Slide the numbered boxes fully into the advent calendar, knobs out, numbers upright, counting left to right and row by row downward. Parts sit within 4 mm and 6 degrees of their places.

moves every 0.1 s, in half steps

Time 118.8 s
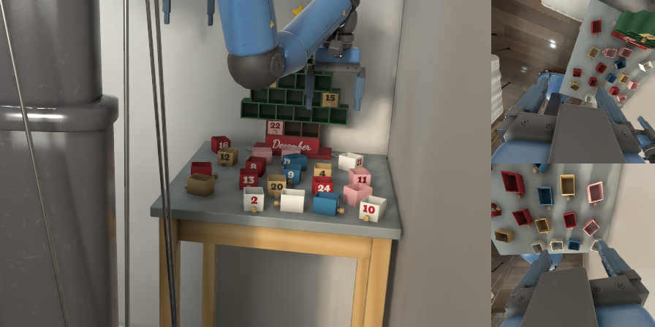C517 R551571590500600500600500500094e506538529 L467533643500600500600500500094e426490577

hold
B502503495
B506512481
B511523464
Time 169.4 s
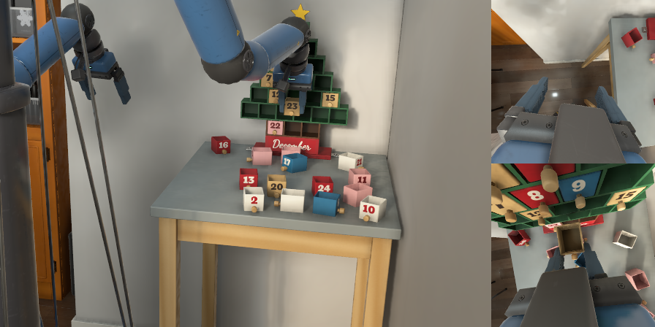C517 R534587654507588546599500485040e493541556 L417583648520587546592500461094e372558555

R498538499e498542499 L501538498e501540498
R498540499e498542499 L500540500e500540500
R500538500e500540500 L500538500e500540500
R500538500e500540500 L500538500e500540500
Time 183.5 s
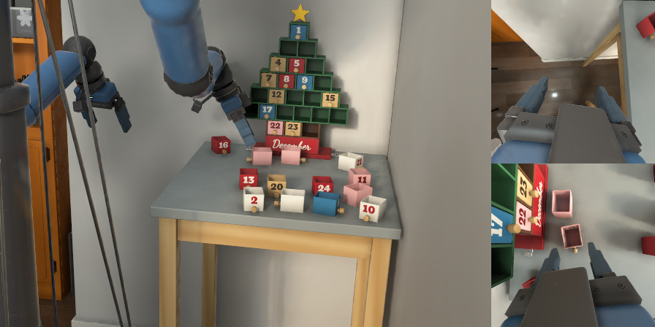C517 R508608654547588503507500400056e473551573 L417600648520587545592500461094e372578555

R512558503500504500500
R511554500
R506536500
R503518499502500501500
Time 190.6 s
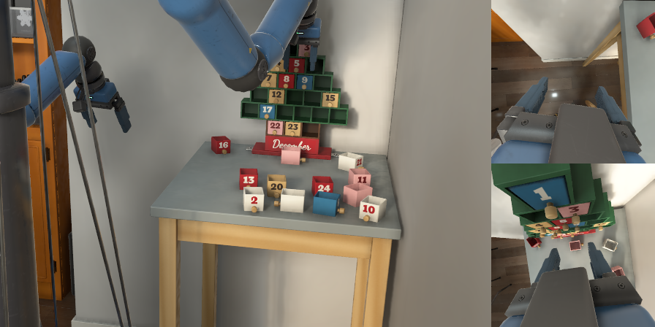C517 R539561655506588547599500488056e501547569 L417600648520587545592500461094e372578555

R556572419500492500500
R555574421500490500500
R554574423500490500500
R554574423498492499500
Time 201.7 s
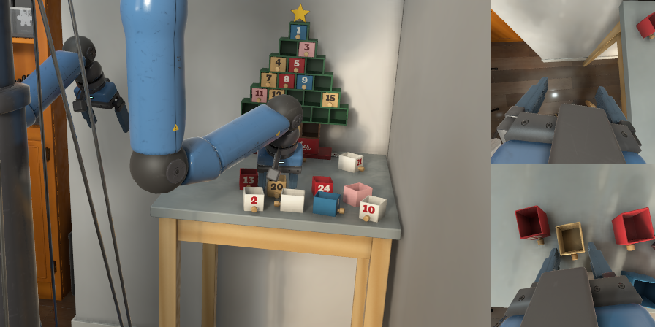C517 R522620590501588547600500498056e466580506 L417600648520587545592500461094e372578555

hold
R500498500500500500478
hold
R500500500
hold
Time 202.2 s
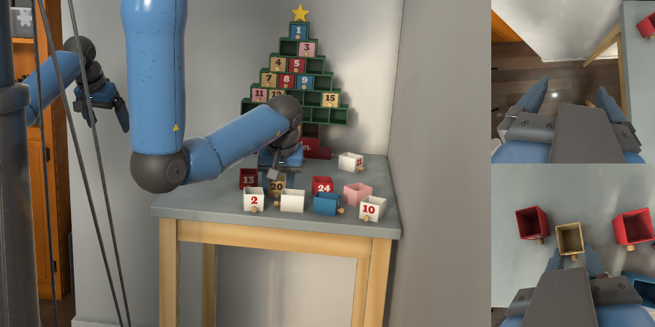C517 R522620591501588547600500498041e466580506 L417600648520587545592500461094e372578555

hold
hold
R500494500
R500470500
R501444503
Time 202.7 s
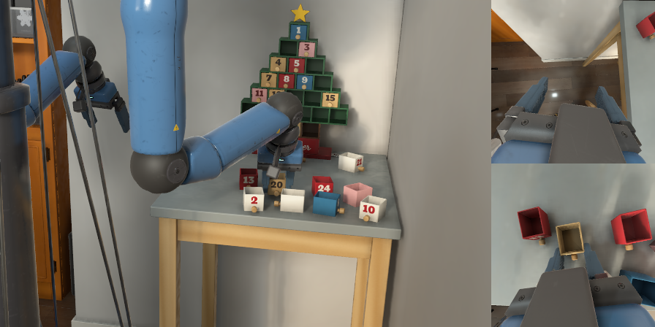C517 R523617591501588547600500498040e467580507 L417600648520587545592500461094e372578555

R510434517498502499500
R521438539
R535454567499504502500
R545470588501506503500
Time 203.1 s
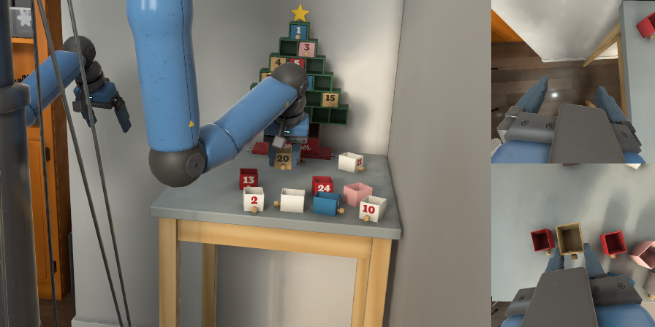C517 R527604599502589546600500496040e475579516 L417600648520587546592500461094e372578555

R552476598500508500500
R553478600501508498500
R553478602501506498500
R553478600501506498500
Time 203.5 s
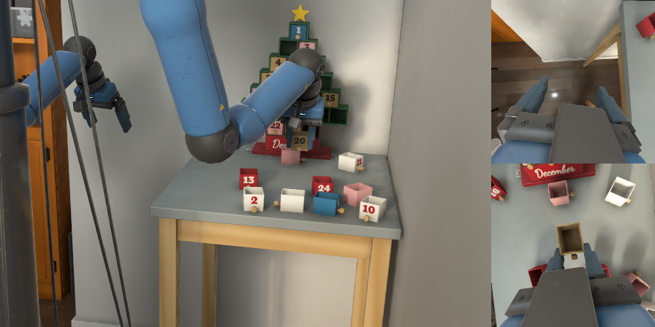C517 R538599622504589546600500491040e489573535 L417600648520587545592500461094e372578555

R551476600503508499500
R551478600502508501500
R546482591500506500500
R538486581501504498500
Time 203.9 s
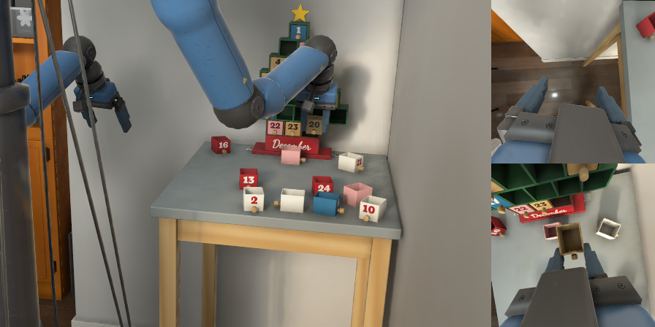C517 R549595644506589546599501486040e500560553 L417600648520587545592500461094e372578555

R525490565501504498500
R515494547
R507498525
R502500505
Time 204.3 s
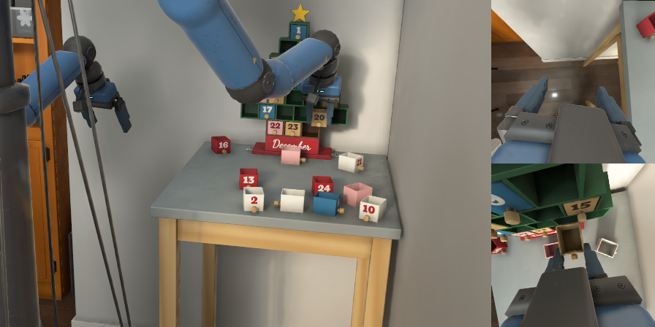C517 R552593655507589546599500484040e504551562 L417600648520587545592500461094e372578555

hold
hold
hold
hold
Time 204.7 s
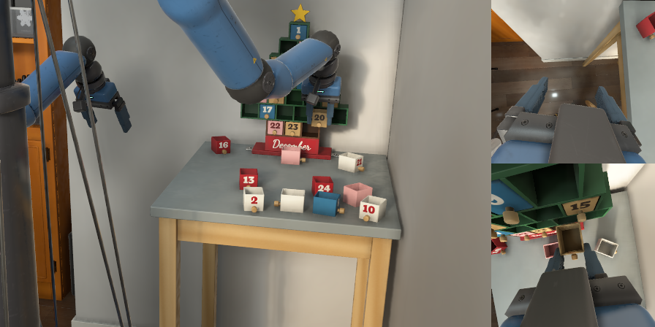C517 R552594655508588546599500484040e504552562 L417600648520587545592500461094e372578555

R501500507
R502500516
R504500526
R506500533
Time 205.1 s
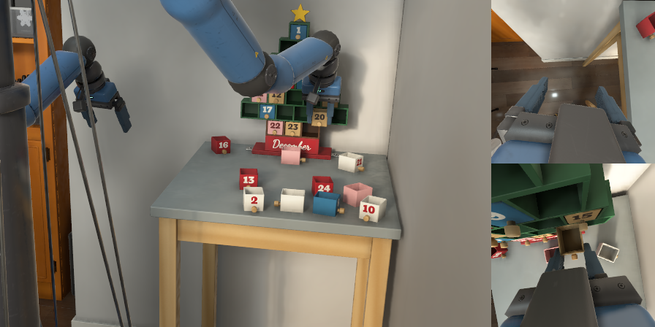C517 R553594659507588546599500484040e505549564 L417600648520587545592500461094e372578555

R506498537
R506500537
R503498523
R501498507
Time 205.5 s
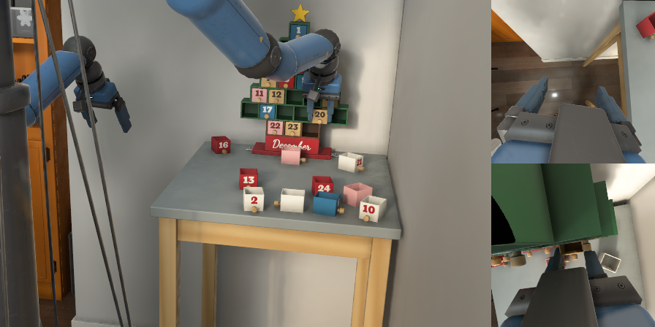C517 R554594665507589546599500484040e507540571 L417600648520587545592500461094e372578555

hold
hold
hold
hold
R500500500500500500516
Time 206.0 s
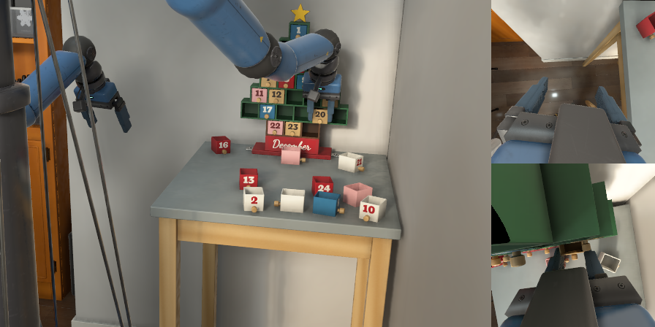C517 R554594665508588546599500484040e507540571 L417600648520587545592500461094e372578555

hold
hold
hold
hold
hold
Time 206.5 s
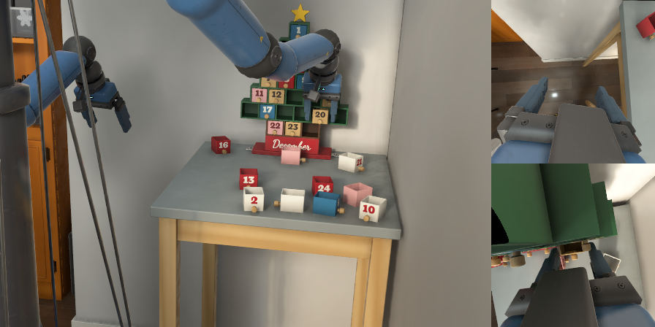C517 R554594665508588546599500484056e507540571 L417600648520587545592500461094e372578555

R496502488
R492506466
R480510459
R461512469
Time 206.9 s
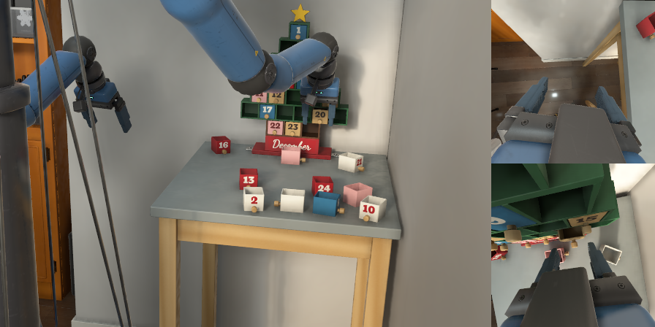C517 R551595659508588546599500484056e505548565 L417600648520587545592500461094e372578555

R456512486
R465508505
R483504521
R496502531
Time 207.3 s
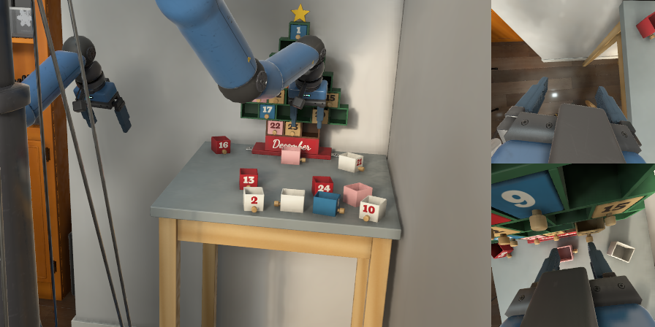C517 R545597661508588546599500484056e500552564 L417600648520587545592500461094e372578555

R505500530
R505498519
R503498508
hold
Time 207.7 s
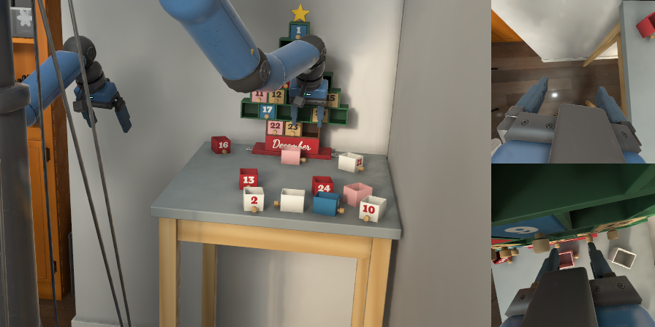C517 R546597664508589546599500484056e502547568 L417600648520587545592500461094e372578555

hold
hold
R489500476500498500500
R474500443500496500500
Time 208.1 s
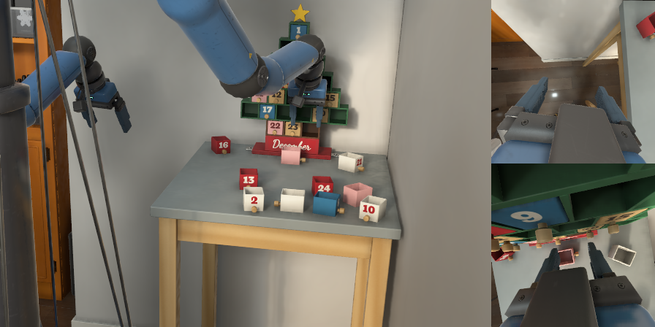C517 R544597661507589546599500485056e501550566 L417600648520587545592500461094e372578555

R457508417500494500500
R443512404502492501500
R437518398500492500500
R435520397500492500500
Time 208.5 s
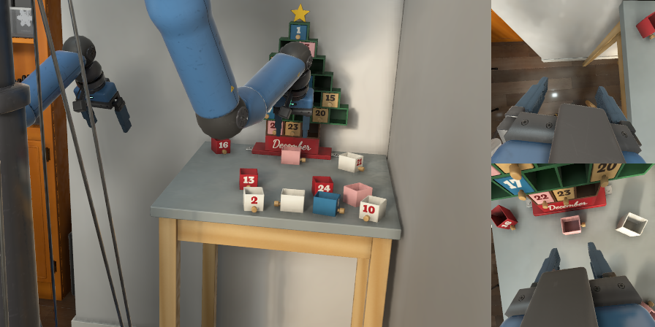C517 R532600640505588547600499490056e491566548 L417600648520587545592500461094e372578555

R434520399499492502500
R434520399499490502500
R434518399500490500500
R432518398500492500500
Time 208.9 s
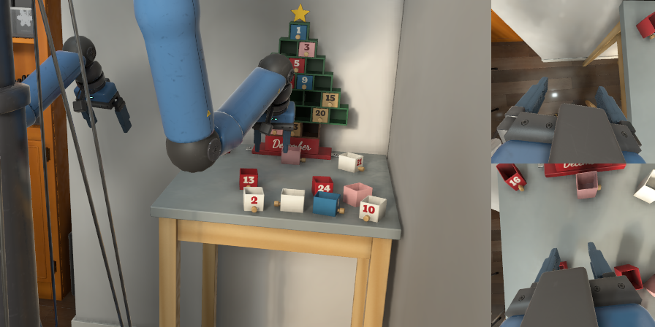C517 R518604617502588548600499497056e479577527 L417600648520587545592500461094e372578555

R437518402499492502500
R444518411499492502500
R458516435499494502500
R472514458
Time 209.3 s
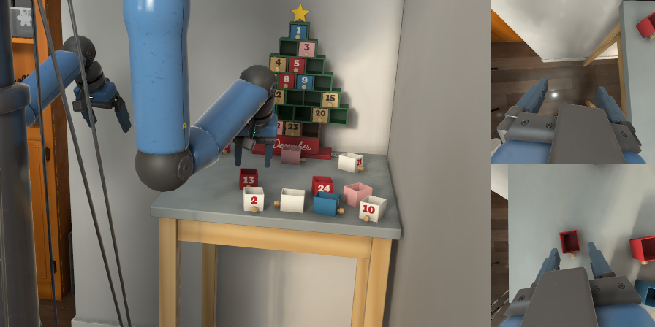C517 R508607600499588548600500501056e468580509 L417600648520587546592500461094e372578555

R487510479498498499500
R496504494
hold
hold
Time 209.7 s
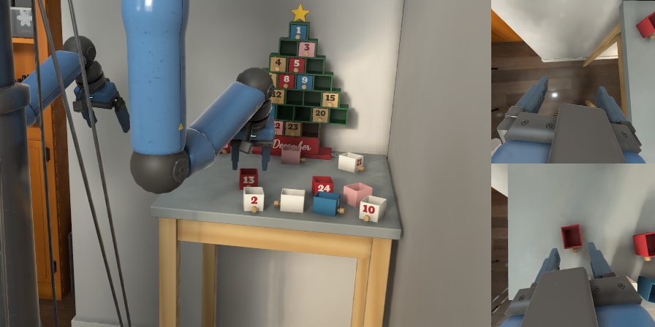C517 R507608599499588547600500502056e467580506 L417600648520587545592500461094e372578555

R500530504
R501558509
R499554508
R500536506
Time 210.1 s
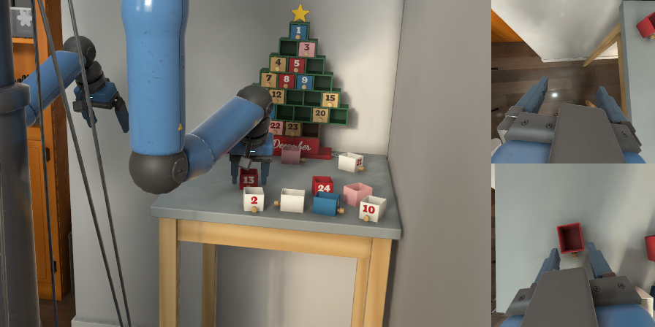C517 R507618600499588547600500502056e466580506 L417600648520587545592500461094e372578555

R500518504
R500504500
hold
hold
R500500500500500500478
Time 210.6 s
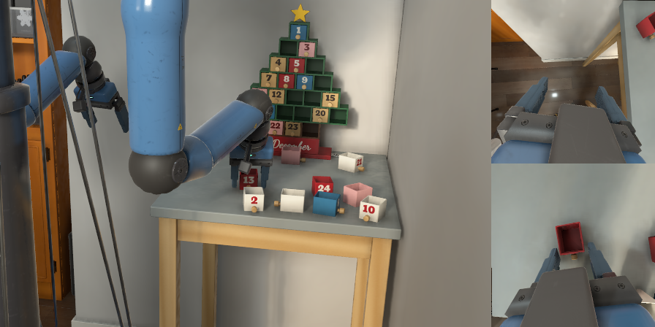C517 R507620601499588547600500502056e466580506 L417600648520587545592500461094e372578555

hold
hold
hold
hold
hold
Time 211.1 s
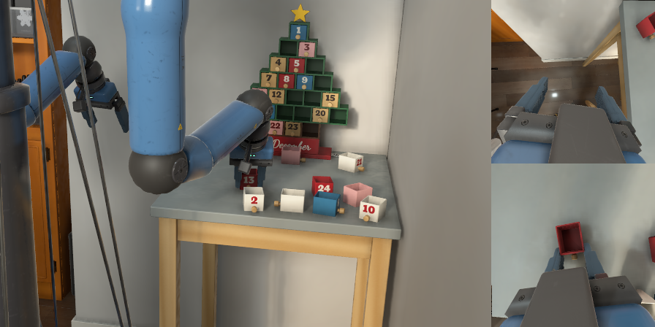C517 R507620601499588547600500502041e466580506 L417600648520587545592500461094e372578555

R500494500
R500466500
R502436505500502500500
R513424525500504500500
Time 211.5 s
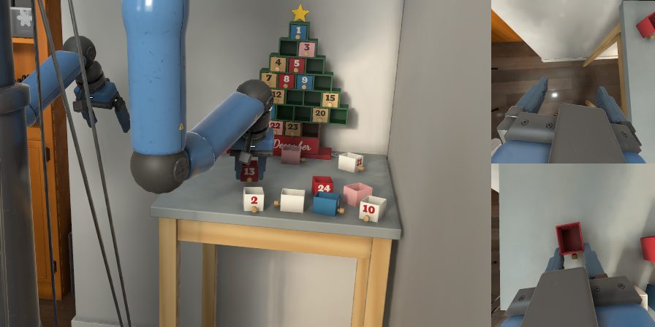C517 R507612601500588547600500501040e467580507 L417600648520587545592500461094e372578555

R527426550499504502500
R542438576499508502500
R554448594500510500500
R557452602500510500500
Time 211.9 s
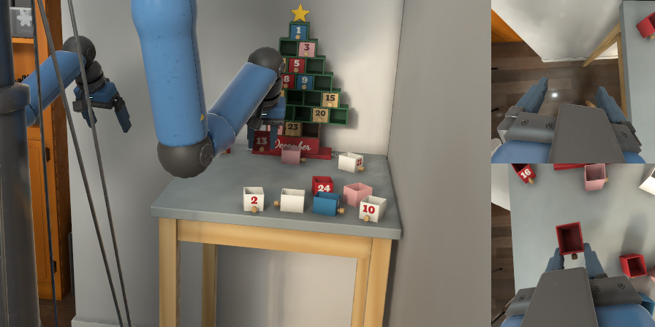C517 R515598617502588547600500496040e478577526 L417600648520587545592500461094e372578555

R557452602500510500500
R557452602501510498500
R556452599503510499500
R551458595503510499500
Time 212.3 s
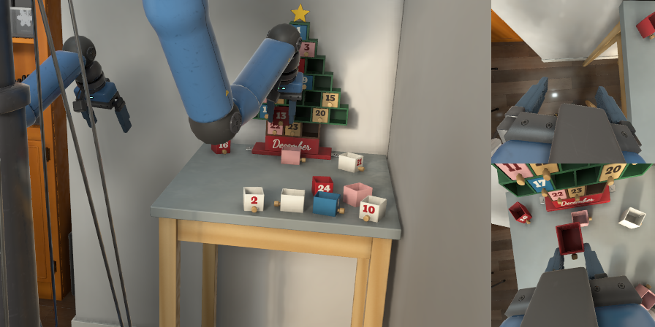C517 R528588640505588546599501488040e489567548 L417600648520587546592500461094e372578555

R545466588501508498500
R531478571
R517488553500502500500
R506496526
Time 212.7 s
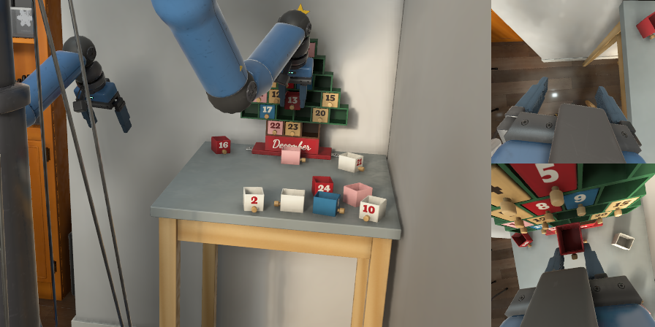C517 R535583657507589546599500485040e496556562 L417600648520587545592500461094e372578555

hold
hold
hold
hold
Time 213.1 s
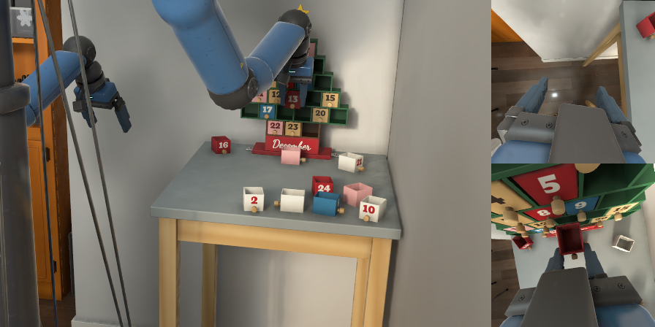C517 R535582657507588546599500484040e496555563 L417600648520587545592500461094e372578555

R502502510
R504504517
R504502526
R506500533
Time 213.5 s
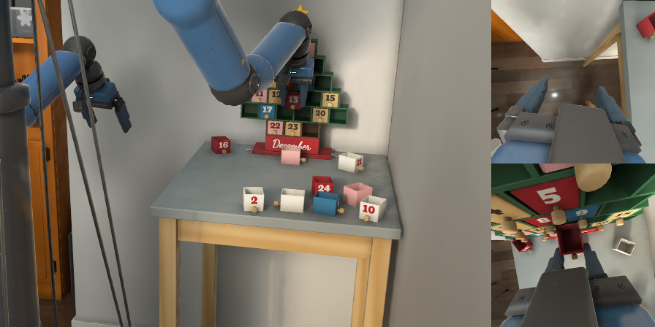C517 R535583660507589545599500484041e496553565 L417600648520587545592500461094e372578555

R508498542
R513500553 L500502504500500500500
R510508548
L504508510
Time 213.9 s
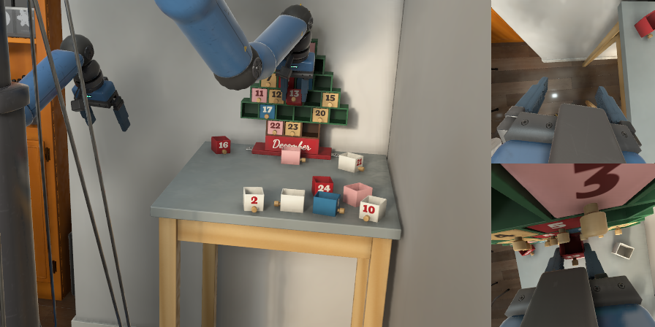C517 R536581664507589545599500484041e498546570 L417599647520586546592500461094e372578555

hold
hold
R500510494
R496504474
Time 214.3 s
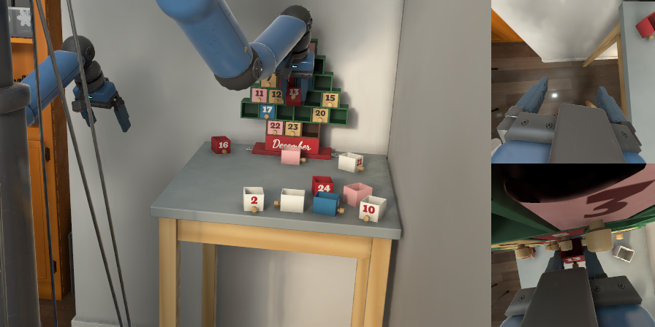C517 R536581666507589546599500484040e498548570 L417600648520587546592500461094e372578555

R495496461
R491496453
R482514456507500499500
R471540466514502497500
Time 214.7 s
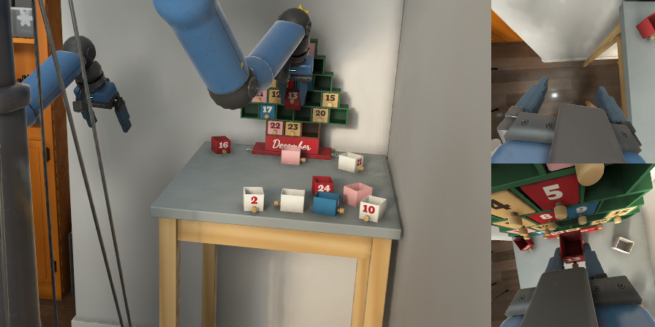C517 R534582657508587548599500484040e495557561 L417600648520587546592500461094e372578555

R461572484524502495500
R451592497533500494500
R447600497537500494500
R448596494535500493500
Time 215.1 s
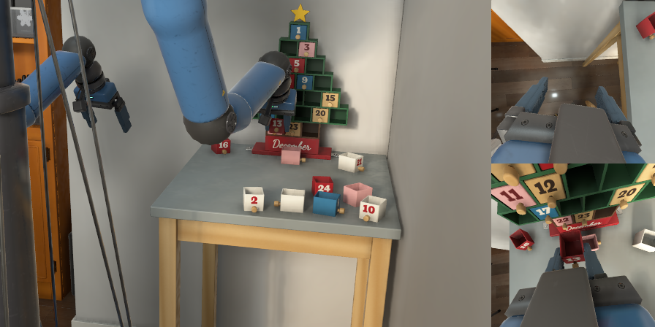C517 R524601654511574566599500483040e484570544 L417600648520587546592500461094e372578555

R460584492528500495500
R476570494519502497500
R487552499509500499500
R496534500503500499500
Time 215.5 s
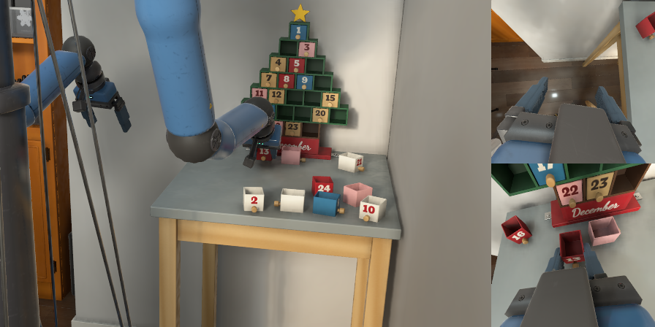C517 R518617653513563577599500483040e479575535 L417600648520587546592500461094e372578555

R500520500
R501510498
R501504498
hold
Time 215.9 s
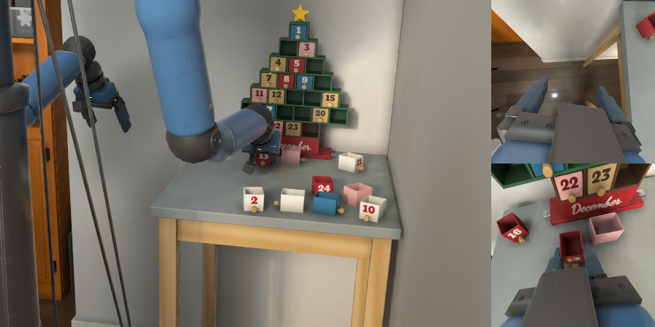C517 R518619653513562577599500483040e479575535 L417600648520587546592500461094e372578555

hold
R500504500497500501516
hold
hold
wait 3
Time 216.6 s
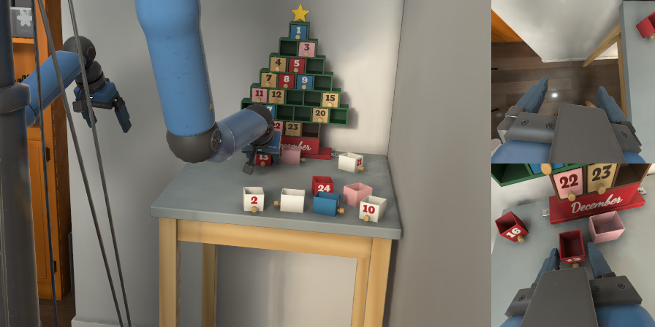C517 R518620653513563577599500483056e479575535 L417600648520587546592500461094e372578555

R499500497493500501500
R499500493479498504500
R498498490467498506500
R496500488460500507500
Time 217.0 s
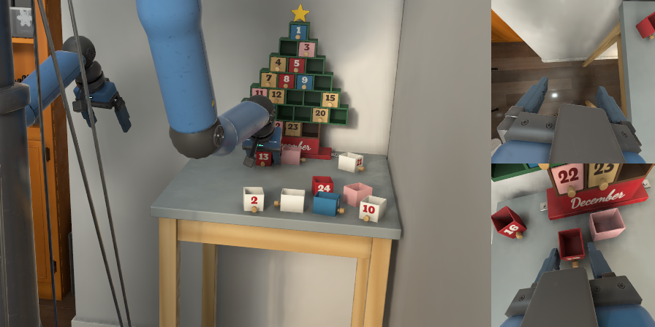C517 R517620652511573567599500484056e480573539 L417600648520587546592500461094e372578555

R496500488460500507500
R498498488467500506500
R499498491479500504500
R499498497490500502500
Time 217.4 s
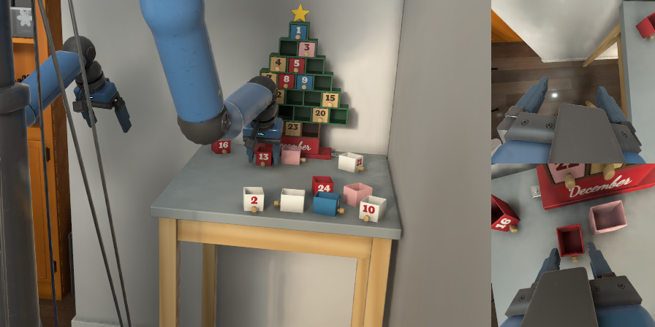C517 R517620650508588547599500484056e483569547 L417600648520587546592500461094e372578555

hold
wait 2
R501500498500500500478
hold
hold
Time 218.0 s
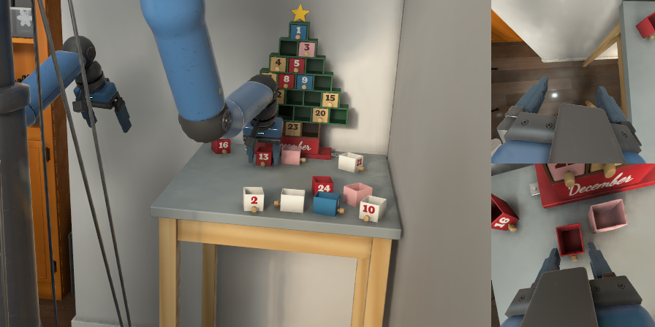C517 R517620650508588546599500484051e483568548 L417600648520587546592500461094e372578555

hold
hold
hold
R498484499
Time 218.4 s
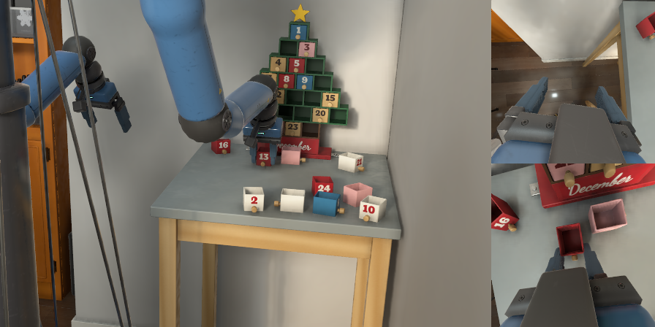C517 R517619649508588546599500484040e483568548 L417600648520587546592500461094e372578555

R499460497
R507434499
R519414501
R533406503
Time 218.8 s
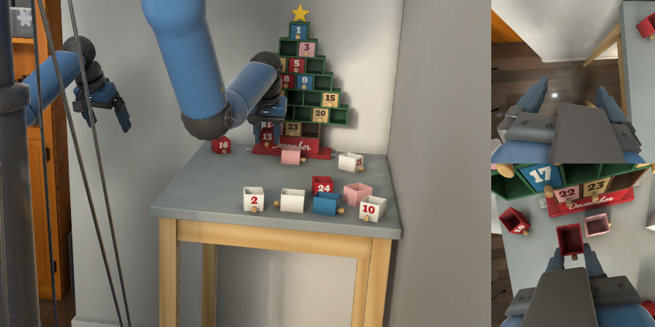C517 R520604649508588546599500484040e484568549 L417600648520587546592500461094e372578555

R552408506
R560414512
R557424520500498500500
R544444525
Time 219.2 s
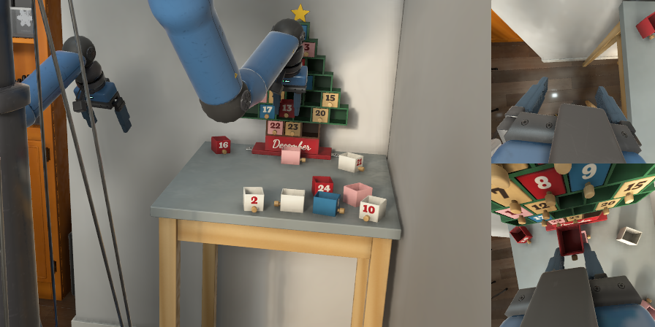C517 R532586653507588546599500484040e492560557 L417600648520587546592500461094e372578555

R528466531
R513486527
R504494512
R501498503
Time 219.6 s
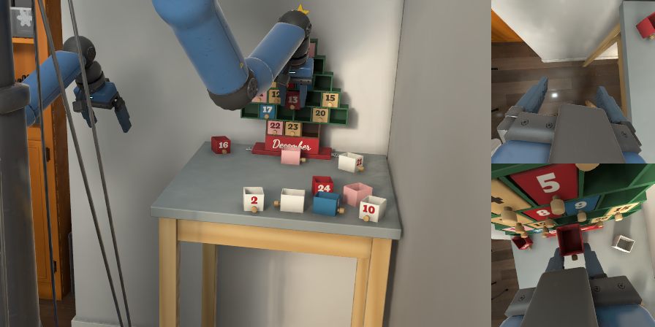C517 R535583658507588546599500484040e496555562 L417600648520587546592500461094e372578555

hold
hold
R501502509
R502502520
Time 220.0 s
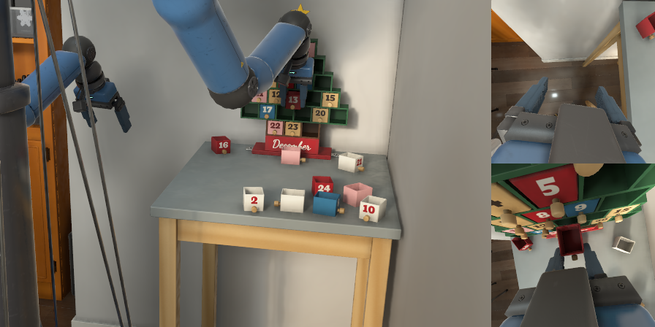C517 R535583659507588546599500484040e496555563 L417600648520587546592500461094e372578555

R504500528
R507500531
R507500535
R507500535
